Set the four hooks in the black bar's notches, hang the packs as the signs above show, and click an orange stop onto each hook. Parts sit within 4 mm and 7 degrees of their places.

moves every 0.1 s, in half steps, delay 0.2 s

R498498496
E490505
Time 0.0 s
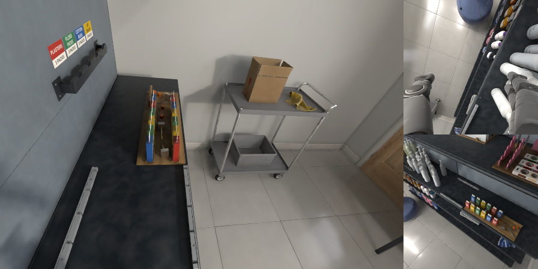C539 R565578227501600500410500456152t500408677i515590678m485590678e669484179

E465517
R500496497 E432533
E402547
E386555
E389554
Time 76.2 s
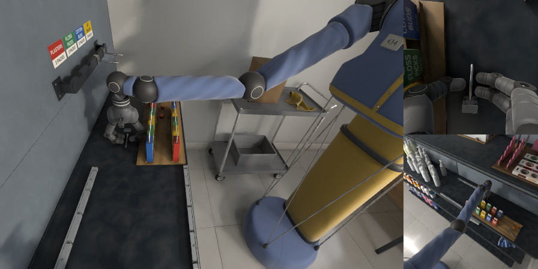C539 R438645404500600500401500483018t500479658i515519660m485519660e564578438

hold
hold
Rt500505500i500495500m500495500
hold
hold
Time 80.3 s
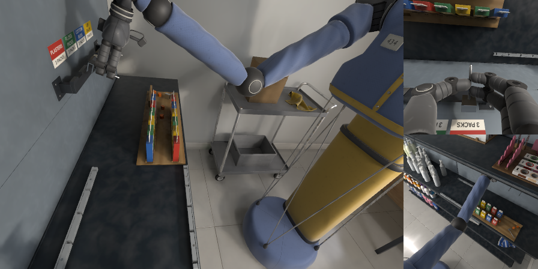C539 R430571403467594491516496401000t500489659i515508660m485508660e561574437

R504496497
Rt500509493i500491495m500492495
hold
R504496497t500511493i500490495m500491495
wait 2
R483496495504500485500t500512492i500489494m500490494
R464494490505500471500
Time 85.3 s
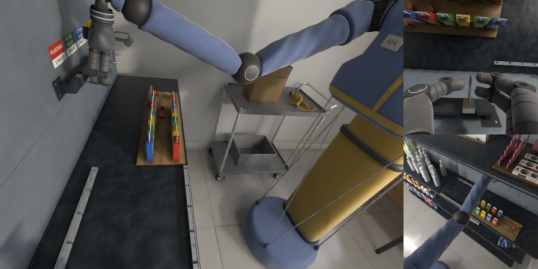C539 R428577402484599494515497401018t500479659i515519660m485519660e553560437

R575512540496490527500
R562520569499482516500
R546528598501474506500
R536532612500470500500
R535532614502468500500
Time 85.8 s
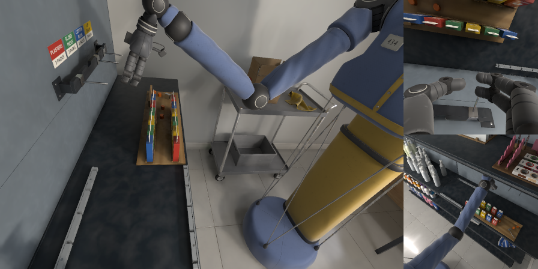C539 R445580415464593488527498404018t500479659i515519661m485519660e573590440

R535532614504468499500
R536532612504470499500
R536538610506472499500
R534542612510472498500
R534544610512472498500
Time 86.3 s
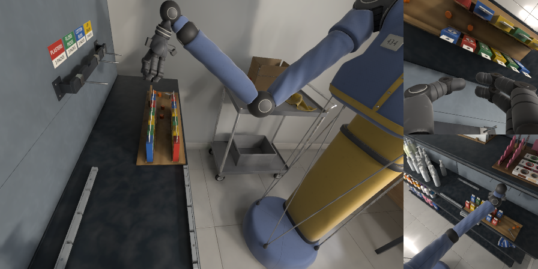C539 R454589446468592479553498415018t500479659i515519661m485519660e581596435

R534546608512474496500
R533552606513474496500
R531554604515476495500e508528572
R531554602517476493500e515538591
R531556602519476493500e515534591
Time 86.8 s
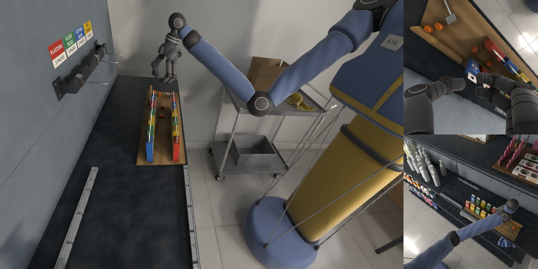C539 R462604475476595481573505432018t500479659i515519661m485519660e582599440

R530558598519476493500e515526581
R532562598519476491500
R530558594517478491500
R529558591517478491500
R521540569513482494500
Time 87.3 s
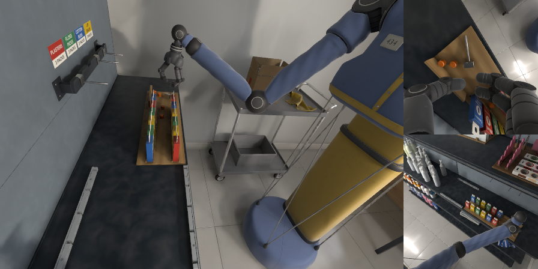C539 R470621503486599492587508451018t500479659i515519661m485519660e586607461

R515522540508490497500
R509508517504496499500
hold
R504496499
hold
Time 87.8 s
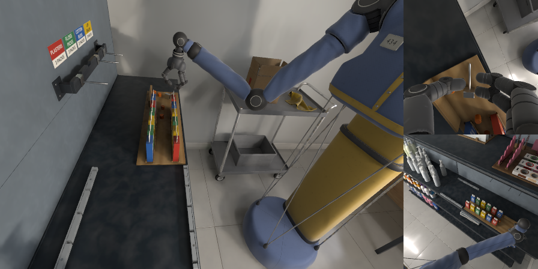C539 R474630517491600499592508462018t500479659i515519661m485519660e589610472

hold
hold
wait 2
R493528493501502492500
R484558490501506484500
R487558494502506486500
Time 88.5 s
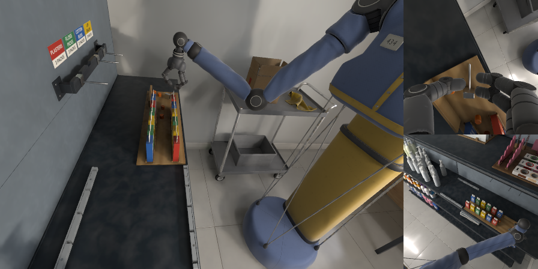C539 R474630517491600499592508462018t500479659i515519661m485519660e589610472

R495540497
R501522496500500500500
R503510495
R504500497500500500500
R504498497
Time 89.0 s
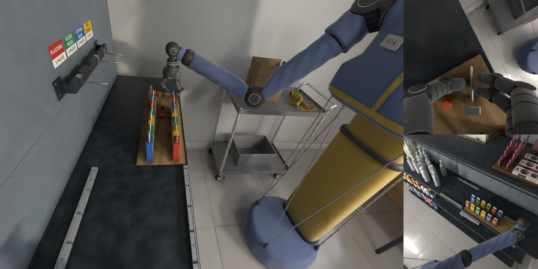C539 R471642516500600500591500459018t500479659i515519660m485519660e589609479

hold
hold
hold
hold
Rt500507500i500494500m500495500
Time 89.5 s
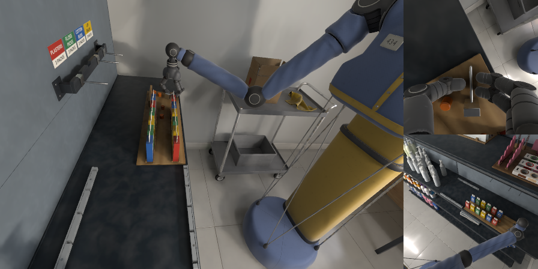C539 R471643516501600500591500459018t500479659i515519660m485519660e589610479

hold
Rm500495500
Rt500504499i500494499m500495500
Rt500503500i500494500m500495500
Rt500503500m500495500
Rt500499500i500500499m500499500
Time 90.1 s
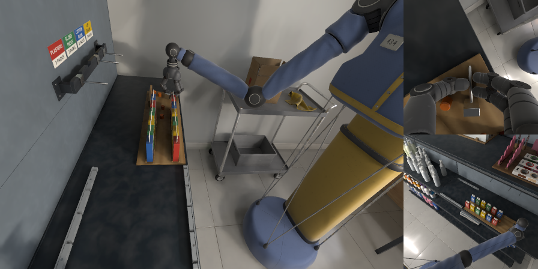C539 R471643516501600500591500459004t500486659i515512660m485513660e589610479

Rt500504496i500497497m500496497
Rt500510493i500493495m500492495
Rt500514491i500490494m500489493
R502492500t500512492
R502484500t500513492i500488493m500489494
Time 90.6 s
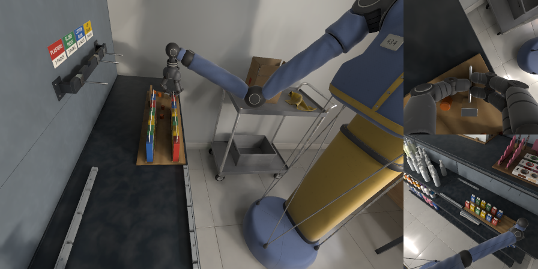C539 R471643516501600500591500459000t500488657i515509659m485510659e589610479

R502476498i500487493m500490495
R504470497500500502500
R501456492499502506500t500513492
R495438481498506511500
R483426458498514511500
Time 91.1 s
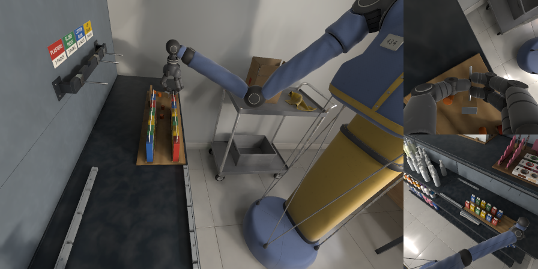C539 R471639516499600500591501459000t500489658i515509659m485509659e588609478

R468426428497522509500
R457432410495528509500
R454432404493530509500
R456432406493530509500
R456432406493530507500
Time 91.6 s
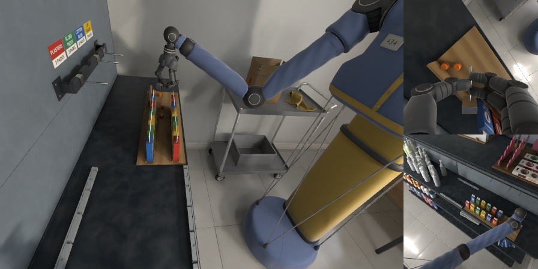C539 R463621499490599498581507442000t500489658i515509659m485509659e584606469

R457430408493530507500
R459432407491528510500
R458432405491528510500
R456432404491530508500
R456430406489530508500
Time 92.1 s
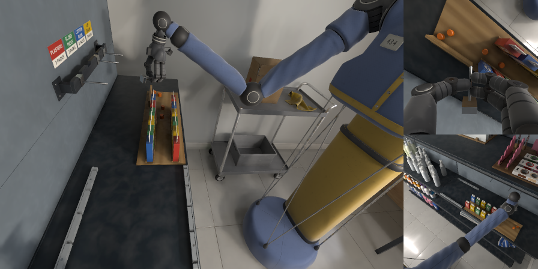C539 R451605476483598496564508423000t500489658i515509659m485509659e577599462

R457432408489528508500
R456430404489528508500
R458432405489528508500
R458432404487528508500
R456432406487528508500
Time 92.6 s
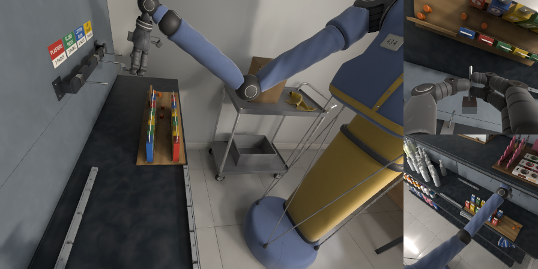C539 R438587451475597493540504408000t500489658i515509659m485509659e567588456

R465440421489524508500
R477458447493516505500
R489478471496508503500
R498488488
R501494496498500502500
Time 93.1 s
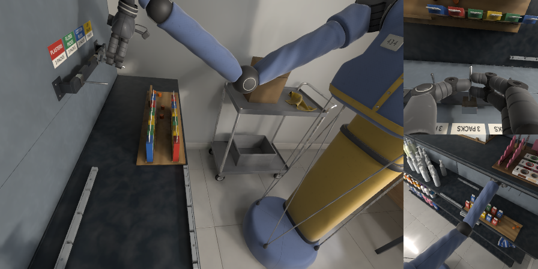C539 R427571428468594491517497401000t500489658i515509659m485509659e560576450

hold
R504496497
hold
hold
hold
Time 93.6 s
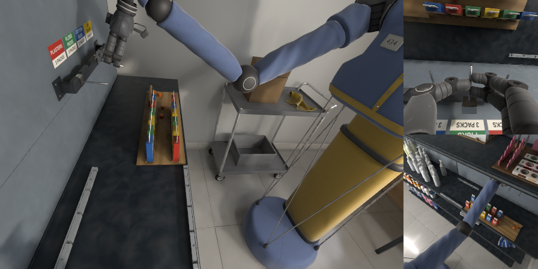C539 R427571427467594491516496401000t500489658i515509659m485509659e559576449

hold
Ri500487492m500491496
R504496499
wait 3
R483496495504500485500
R462494492505500469500
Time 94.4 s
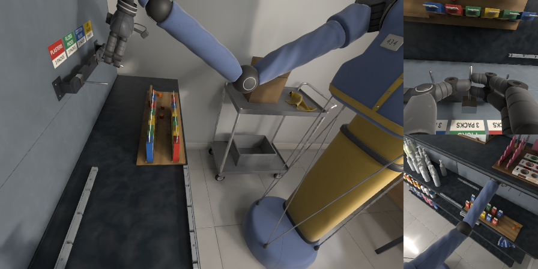C539 R427571427467594491516496401000t500489658i515509659m485509660e559576449

R456492491506500465500
R466500493507500466500
R481502495506500475500
R495504497502500486500
R504508497
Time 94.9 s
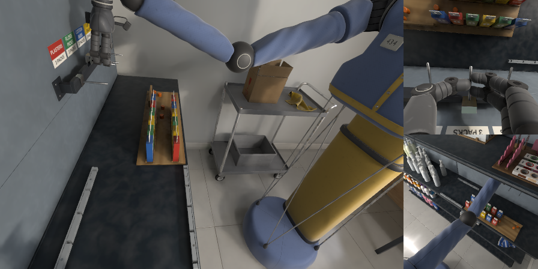C539 R419572426488599495515496401000t500489658i515509659m485509660e546551449

R506506499500500498500
R504502499
hold
hold
hold
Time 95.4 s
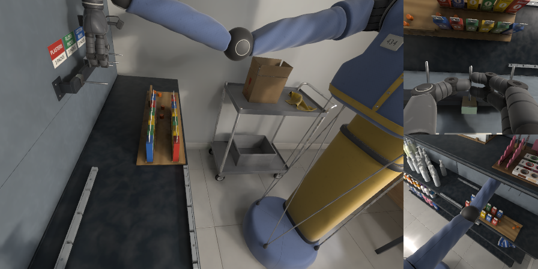C539 R417574426499600496515496401000t500489658i515509660m485509660e543542449

hold
hold
R506504497
R506514497
R506520499
R506518499
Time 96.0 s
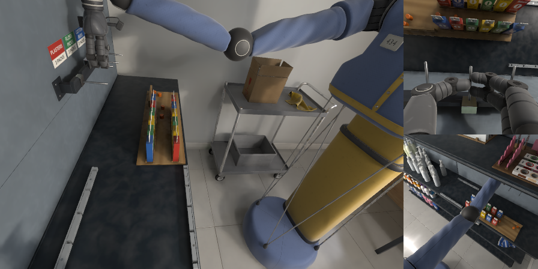C539 R417574426500600496515496401000t500489658i515509660m485509660e543543449

R506514499502498498500
R506508499i500486491
R506502499500500500500
hold
hold
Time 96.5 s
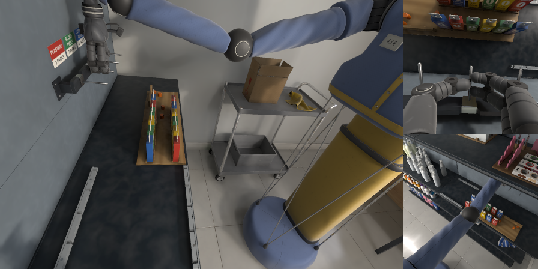C539 R417579426501600497516497401000t500489658i515509660m485508660e543544449

Rt500507496i500493495m500496497
Rt500501500i500499500m500499500
Rt500498500i500501500m500501500
Rt500497500i500503500m500503500
Rt500496500i500504500m500505500
Rt500492500i500509500m500510500
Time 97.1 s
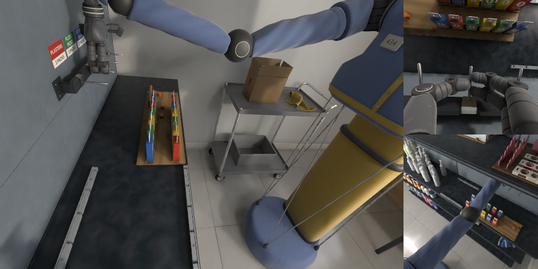C539 R417580426500600497515496401000t500488658i515509660m485509660e543544449

Rt500492500i500509500m500510500
hold
hold
hold
hold
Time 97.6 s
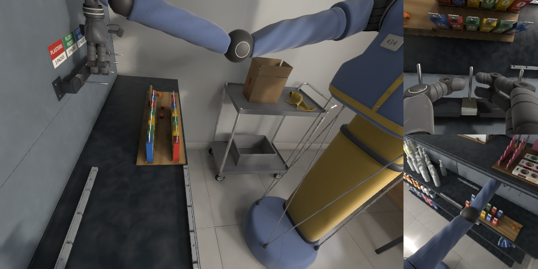C539 R417580426500600496515496401018t500479658i515519660m485519660e543544449

hold
R510492498499500504500
R525484502498500512500
R537480504497500521500
R545480505498500523500
R554486505498500525500
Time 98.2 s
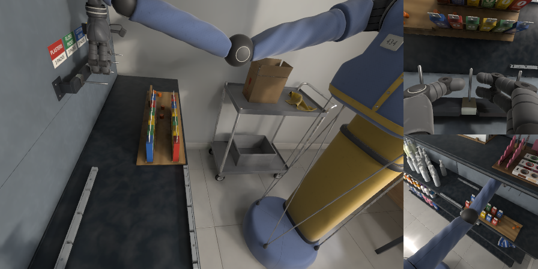C539 R418579426498600496515496401020t500478658i515520660m485521660e546551449

R564496508497500529500
R570502509497500529500e571612515
R560502508498500525500
R543502505499500516500
R522500500499500508500
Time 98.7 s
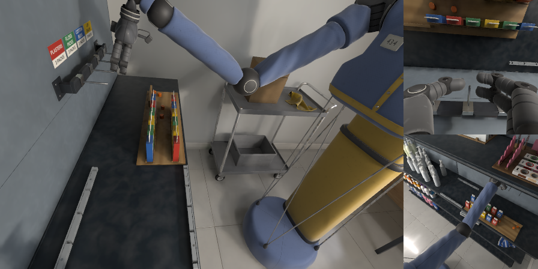C539 R433576428471595492517497401020t500478658i515520660m485521660e563581450

hold
hold
hold
Rt500499501i500502501m500501501
R506496499t500490510i500512510m500511510
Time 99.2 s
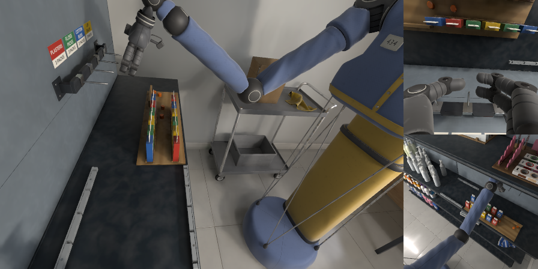C539 R439577429463592491517497401020t500478658i515520660m485521660e569590451

Rt500469520i500535520m500535520
Rt500446519i500556518m500555518
Rt500443509i500552509m500552509
Rt500463500i500533500
Rt500480496i500517497m500517497
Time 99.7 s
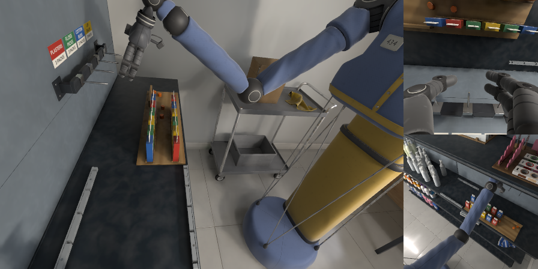C539 R439577429463593491517497401080t500450678i515552679m485552679e570590451

Ri500510498m500510498
Rt500495499
hold
R511500494497500505500t500506500i500493500m500493500
R541512477493496519500t500513500i500488500m500488500
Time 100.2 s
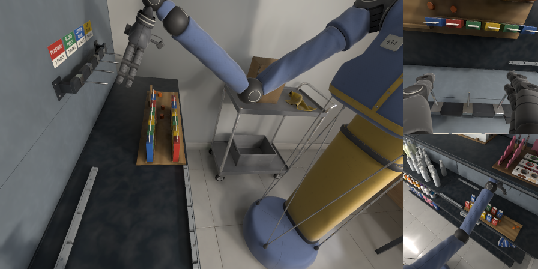C539 R439577429463593491517497401152t500409677i515590678m485590678e570590451

R569522462489494534500i500489500m500489500
R582526456488492540500t500510499i500490499m500490499
R584526456489492542500t500507500i500489500m500489500
R584530454489492542500t500506500i500489500m500489500
R584530454491492542500t500506500i500488500m500488500
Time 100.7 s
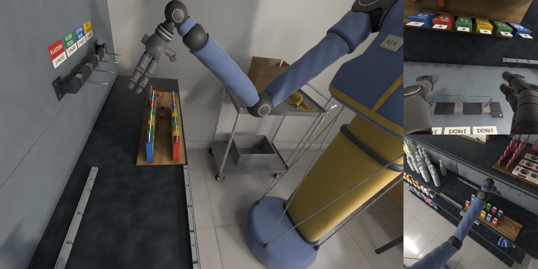C539 R448580424449584484520494402136t500420677i515579678m485579678e588606447

R583532452492494540500t500507500i500489500m500489500
R587534451494496539500t500507500i500489500m500489500e636570575
R593534446496496539500t500508500i500488500m500488500e630558598
R594532444500500536500t500508500i500488500m500488500e618542580
R590530445501504530500t500509500i500488500m500488500e612530516
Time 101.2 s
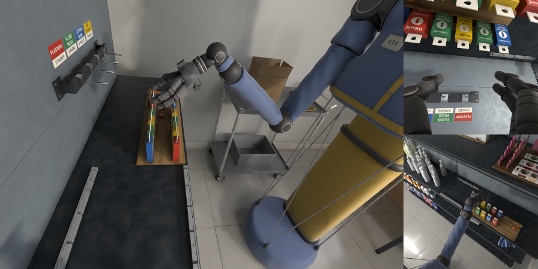C539 R472589410421556474529496404106t500431677i515560678m485560678e625629455

R586530445504506524500t500509500i500488500m500488500e605522483
R590532441506512521500t500509500i500488500m500488500e599516472
R592538440507516521500t500509500i500495500m500495500e599510464
R578558447507516517500t500509500i500495500m500495500e592506467
R551572455504512513500t500511500e571504478
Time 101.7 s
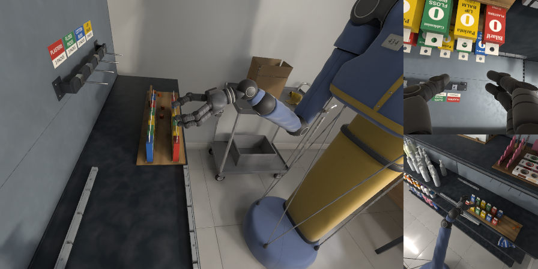C539 R495597397409534478525505403076t500444677i515543678m485543678e654637461

R522562472503508508500t500512500e538502494
R500540488t500502499i500496499m500496499e507500505
R495520497t500503500i500499500m500499500e497500507
R498506498t500502500i500499500m500498500e499502504
Rt500507499i500497499m500497499
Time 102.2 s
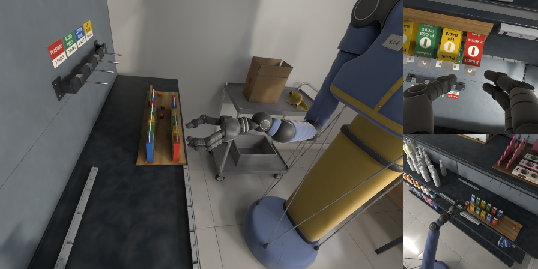C539 R506612388404526489515511402057t500458677i515538678m485538678e670637457

Rt500501500i500499500m500500499
Rt500501500i500501500m500502500
hold
hold
hold
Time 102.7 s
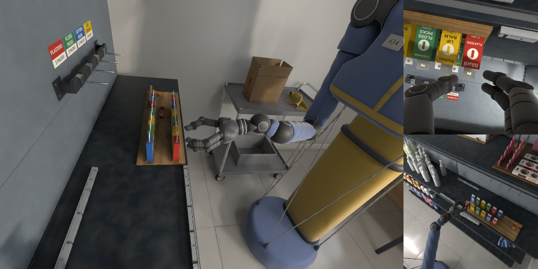C539 R505613388404526488515511402051t500461676i515535678m485535677e670637457

hold
R502498498
hold
R502498498500500502500
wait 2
R479502497
R457506497
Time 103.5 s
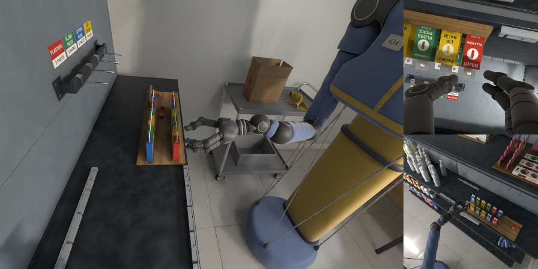C539 R505613388404525488515511402053t500461677i515537678m485538678e669638457

R455510495
R469512495
R483510497
R493502497
R500500498
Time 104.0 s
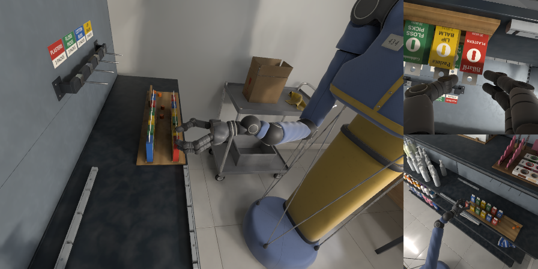C539 R496616387404525489515511402054t500461677i515537678m485538678e662637457

R502498498
hold
hold
Rt500504500i500496500m500496500
Rt500512500i500488500m500488500
Rt500512500
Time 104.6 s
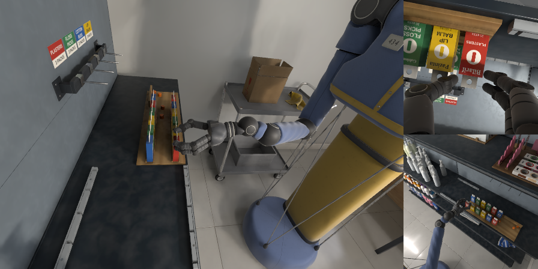C539 R495617387404525488515511402054t500461677i515537678m485538678e661637457

Rt500512500i500488500m500488500
Rt500501499i500498499m500501500
Rt500503498i500495498m500502499
R502494500500500500500t500504497i500494497m500502499
R500476498t500505498
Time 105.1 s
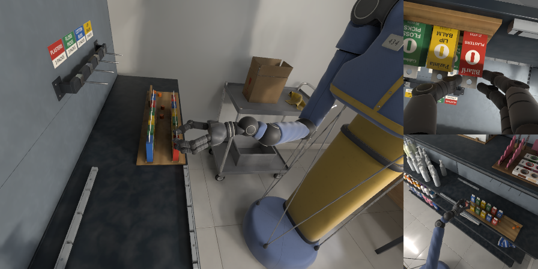C539 R495617387404525488515511402036t500470678i515532679m485525678e661637457

R500452498498500500500t500506499i500493499m500497500
R494422501498500511500
R485400507497500521500i500492499
R466396514495500521500
R445404521497500517500e438492506
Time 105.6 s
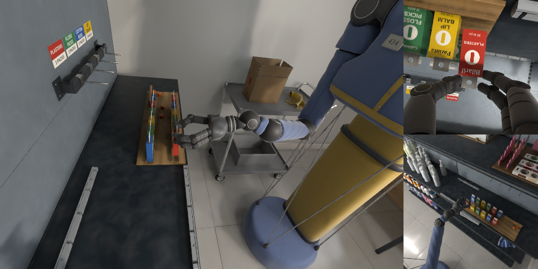C539 R494607387403523488515510402035t500471676i515532678m485526677e659637456

R424430531499500506500
R407450537499500496500
R399464541498498490500
R397472541498498486500
R397476541499500484500e402466498
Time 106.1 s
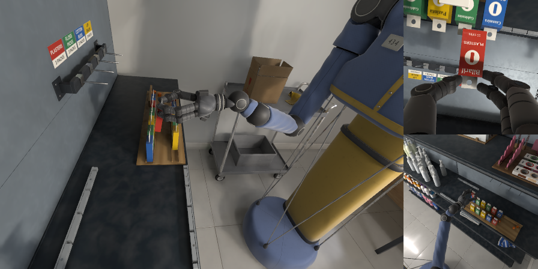C539 R476586394402513488513509401035t500471676i515531679m485525677e640634457

R398478535502500486500e407462491
R400484520500500490500e413462488
R408490507499500494500e423462486
R433494499499500496500e445472487
R463496496e466482491
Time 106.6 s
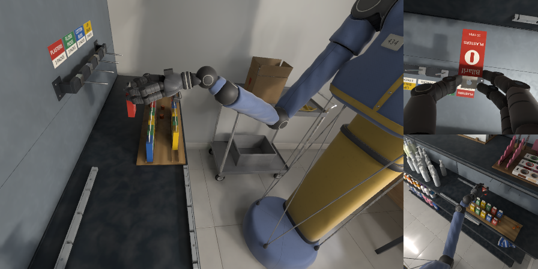C539 R447581403404525487515507401035t500471677i515531679m485525677e615624457

R485498496e485492494
hold
R504496497
hold
hold
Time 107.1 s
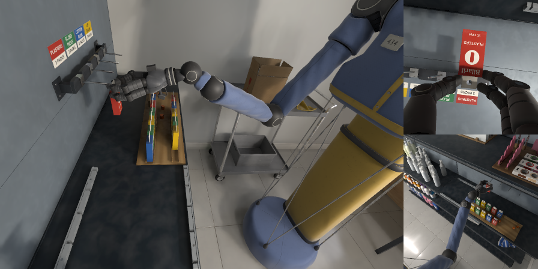C539 R436581403404526487515506401035t500471677i515531679m485525677e607620455

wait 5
R504496497
hold
hold
hold
R489492496502500502500
R474490492
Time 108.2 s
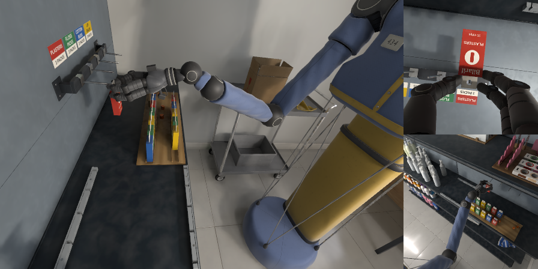C539 R436581403404526487515506401035t500471677i515531679m485525677e607620455

R470492493
R475494494
R468496493i500491498
R460494492
R456496493e465474483
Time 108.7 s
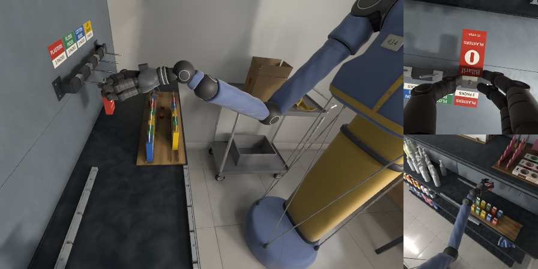C539 R430580402404526487515507401035t500471677i515531679m485525677e602617454

R456498491
R466498491
R477496496
R491494497
hold
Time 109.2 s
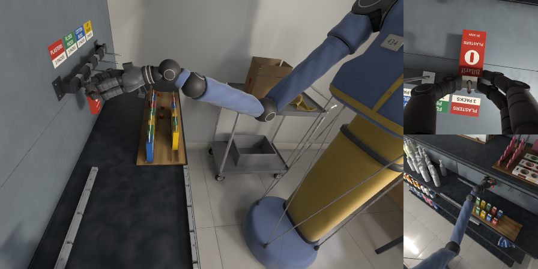C539 R417580400404526488515507401035t500470677i515531679m485525677e594611451

hold
R502496498
hold
hold
Rt500503500i500495499
Rt500501500i500499500
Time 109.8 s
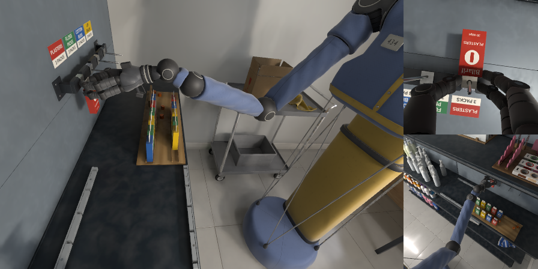C539 R417580400404526487515507401035t500470677i515531679m485524677e593610451

Rt500499500i500502500m500502500
Rt500497500i500503500m500503500
Rt500496499i500504499m500505500
Rt500492500i500507500m500512501
Ri500504500m500514502
